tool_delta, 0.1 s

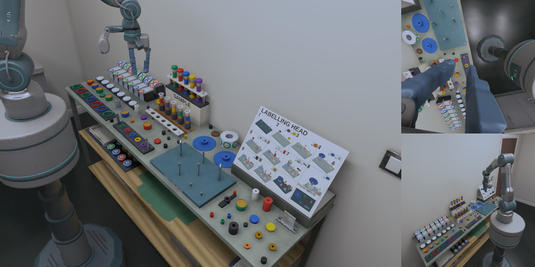R -253 552 1159, 0 100 -2, -98 -1 -21, 28. Base. Camera 1902, 1 60 80, 100 -2 0

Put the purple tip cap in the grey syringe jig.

R443468473500499482500
